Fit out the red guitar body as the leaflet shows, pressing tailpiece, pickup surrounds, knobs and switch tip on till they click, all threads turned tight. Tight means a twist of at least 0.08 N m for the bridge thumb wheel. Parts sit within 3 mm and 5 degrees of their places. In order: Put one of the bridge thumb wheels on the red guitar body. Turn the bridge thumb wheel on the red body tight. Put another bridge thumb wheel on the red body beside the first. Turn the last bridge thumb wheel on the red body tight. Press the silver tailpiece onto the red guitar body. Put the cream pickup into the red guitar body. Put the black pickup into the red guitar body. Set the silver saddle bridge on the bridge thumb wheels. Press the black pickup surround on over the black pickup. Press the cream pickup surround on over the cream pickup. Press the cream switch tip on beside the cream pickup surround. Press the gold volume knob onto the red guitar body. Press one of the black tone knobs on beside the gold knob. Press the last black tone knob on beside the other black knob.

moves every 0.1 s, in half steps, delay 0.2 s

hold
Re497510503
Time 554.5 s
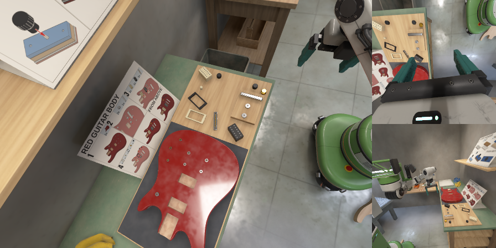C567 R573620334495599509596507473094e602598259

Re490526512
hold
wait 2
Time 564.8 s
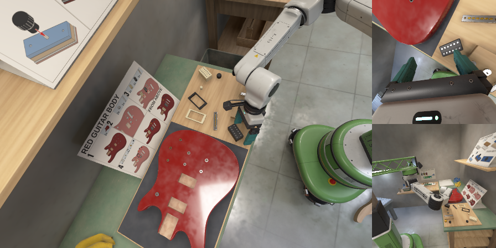C567 R524678308481594470480526594094e587604387

R514492557519512487500e501470504
R514492550516512488500e501476502
R513490546516510488500e498476501
R510490536514510489500e496480501
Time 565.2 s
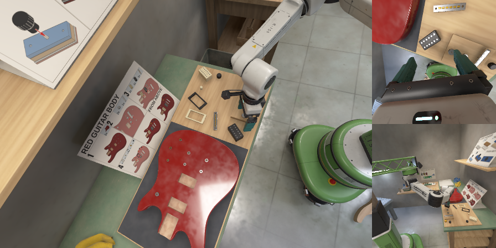C567 R527677322491599486492513599094e587597388

R508490530511508493500e498488499
R508492523508506494500
R507494519507504496500
R504496514505504497500
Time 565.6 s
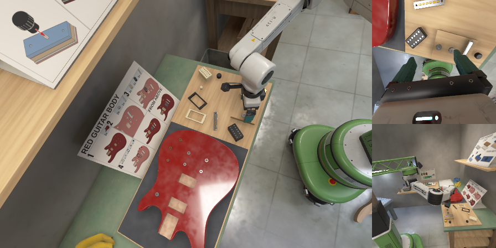C567 R530675330497600496500504600094e587594389

R502496507503502497500
R501498502
hold
hold
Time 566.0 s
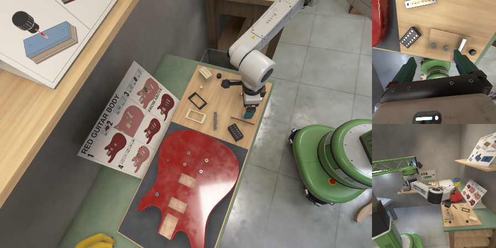C567 R531674333500600500503500600094e587592389

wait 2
R501500498
R499500498
hold
R500498500
hold
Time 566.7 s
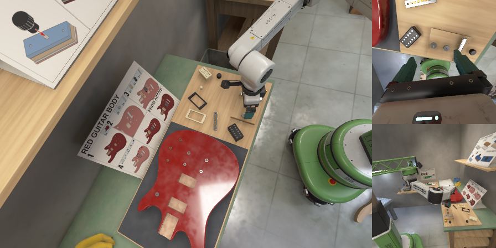C567 R531674333500600500503500600094e587592389

R500500500500500500460
R500514500500500500460
R500532500499500502460
R500550500
R500560500500498500460
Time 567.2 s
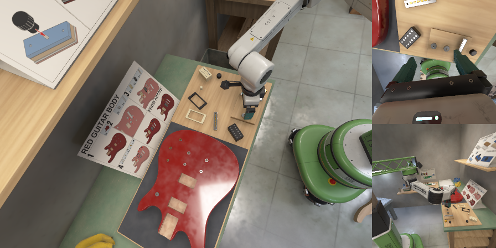C567 R531676333500600500503500600094e587592389

R500556500500498500460
R502542501500500500460
R502524501502500501465
hold
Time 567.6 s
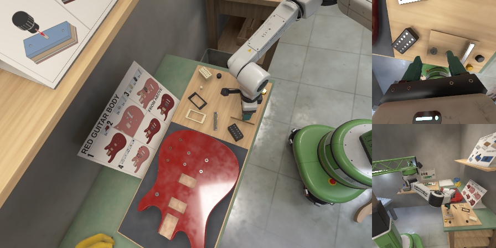C567 R531688333500600500502500600059e586599388

hold
R500500500
hold
hold
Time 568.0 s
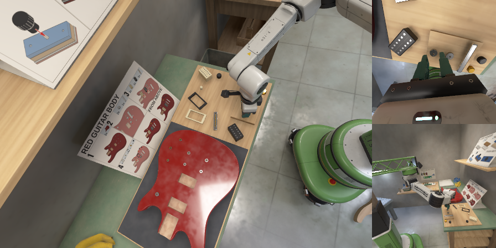C567 R531690333500600500502500600029e585601387

hold
R500518500
R499538498
R499544498
R500536500500500500471
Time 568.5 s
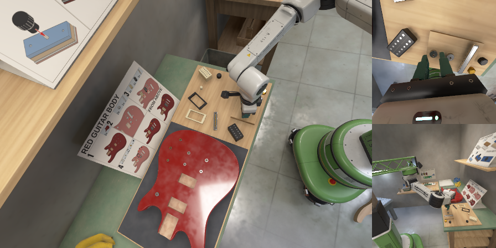C567 R531693333500600500502500600029e585602387

R502520501
hold
hold
hold
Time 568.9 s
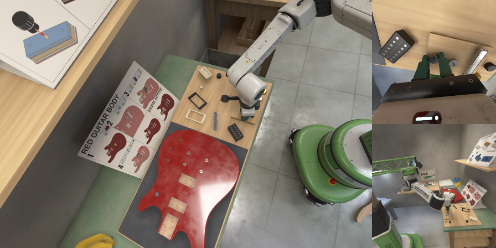C567 R531699333500600500502500600022e584606386

hold
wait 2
R500472500
R499444498e506472508
R492414491498496499500
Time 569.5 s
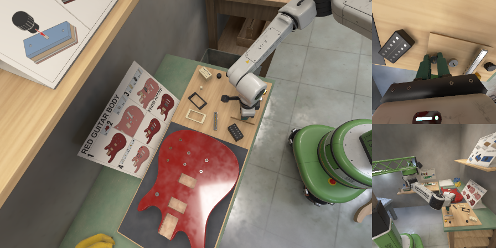C567 R531698333500600500502500600020e584607386

R482404478498490499500
R459420448500478500500
R437450418500466500500
R421476401500458500500
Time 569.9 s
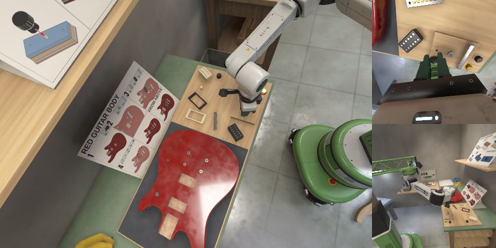C567 R528681330500600500497500600020e583598387

R418490398500456500500
R418494396500456500500
R420496399499456502500
R420494399499456502500
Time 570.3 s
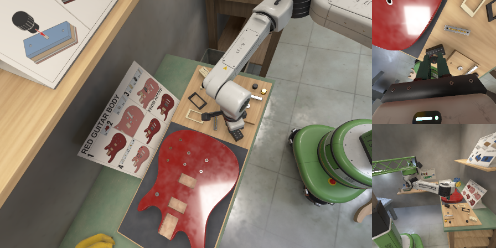C567 R511676309501600500467500594020e561595375

R418496398499454502500
R418496396499454502500
R421500401499458502500
R436524422499466502500
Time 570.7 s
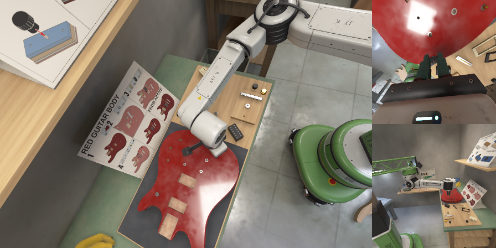C567 R494675287501600500438500578020e541596356

R455552447499476502500
R478558475499488502500
R492548493
R499528502
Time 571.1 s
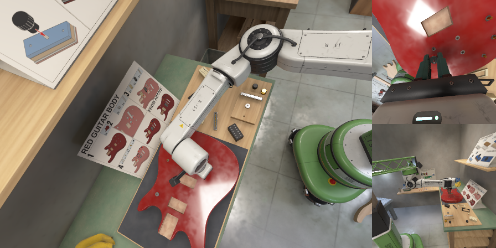C567 R482682272500600500422500562020e531601337

hold
hold
R499500502
hold
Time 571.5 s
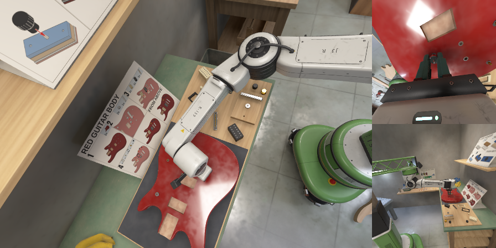C567 R481687272500600500421500562020e530604334

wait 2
R502502501
R502506501
R502510501
R500510500
